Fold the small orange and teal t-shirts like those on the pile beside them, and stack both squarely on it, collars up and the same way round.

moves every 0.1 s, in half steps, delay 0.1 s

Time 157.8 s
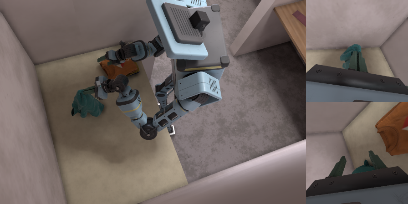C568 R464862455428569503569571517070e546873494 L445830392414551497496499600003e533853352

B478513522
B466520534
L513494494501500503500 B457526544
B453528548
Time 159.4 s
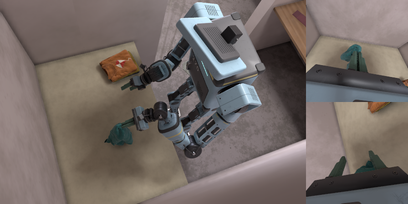C568 R500862413429569486563571532070e571873470 L496830348417550478474499596003e591853329

hold
hold
hold
hold
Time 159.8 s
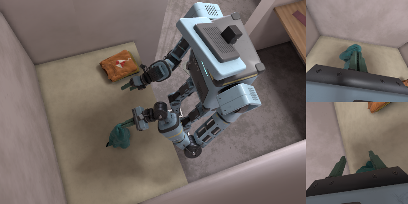C568 R500862413429569486563571532070e571873470 L496830348417550478474499596003e591853329

hold
hold
hold
R507508504494492506500 L498472503498502506500
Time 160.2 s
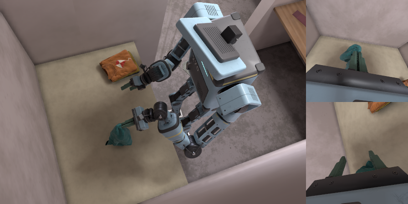C568 R500862413429569486563571532070e571873470 L496830348417550478474499596003e591853329

R515514510488482511500 L495442508496504514500
R520516513484478514500 L495430511497506517500
R521514511483478513500 L495430511497506517500
R521516508484480514500 L495432508497506517500
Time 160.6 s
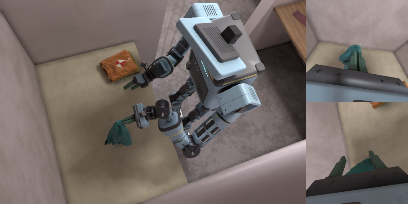C568 R504865415427560469551579532070e578878484 L495816350411540480477499597003e587849328

R520516510484480514500 L495432508497506517500
R520514510484480514500 L495434508497506517500
R521514511484480514500 L495432511497506517500
R521516511485478512500 L495432511497506517500
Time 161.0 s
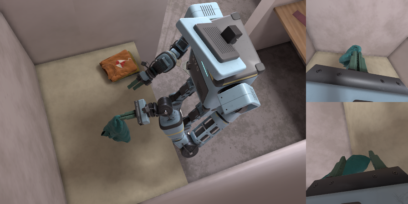C568 R508868417427548451538588529070e585880500 L494801352406528483482499598003e583845328

R520514513485478512500 L496430510497506517500
R520514513484480514500 L495432508497506517500e483472494
R523514512484480514500 L495434508497506517500
R523514512484478514500 L497434508497504517500
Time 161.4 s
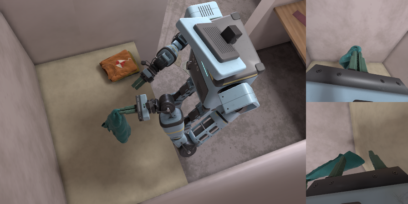C568 R513872420432535435525594524070e589877517 L493786354402516487487500599003e579839327

R520512510485480512500 L496436510498504515500
R512508507491488506500 L497462505499504509500
L499488502
hold
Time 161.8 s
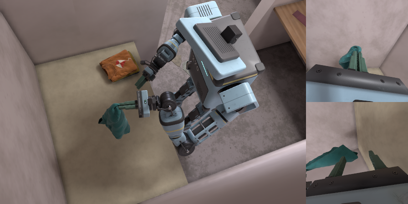C568 R516873422437526427517596520070e590874526 L493778355401509489489500599003e577836328

hold
hold
hold
hold
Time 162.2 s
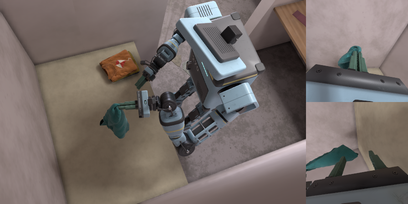C568 R516873421437526427517596520070e589874526 L493778355401509489489500599003e577836328

hold
hold
hold
hold
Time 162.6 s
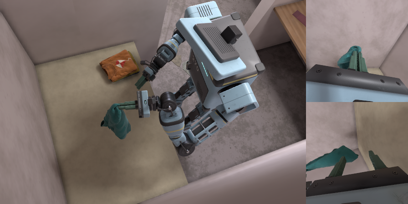C568 R516873421437526427517596520070e589874526 L493778355401509489489500599003e577836328

hold
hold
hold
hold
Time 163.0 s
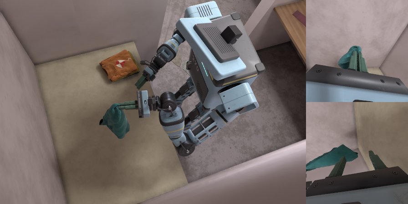C568 R516873421437526427517596520070e589874526 L493778355401509489489500599003e577836328

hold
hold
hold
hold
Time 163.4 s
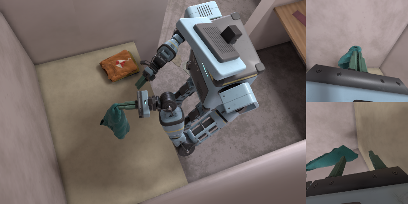C568 R516873421437526427517596520070e589874526 L493778355401509489489500599003e577836328

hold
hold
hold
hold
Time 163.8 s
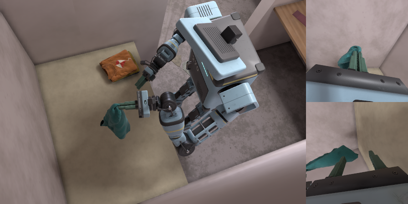C568 R516873421437526427517596520070e589874526 L493778355401509489489500599003e577836328

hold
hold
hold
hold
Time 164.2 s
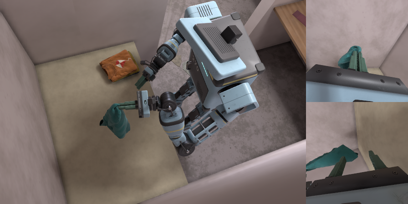C568 R516873421437526427517596520070e589874526 L493778355401509489489500599003e577836328

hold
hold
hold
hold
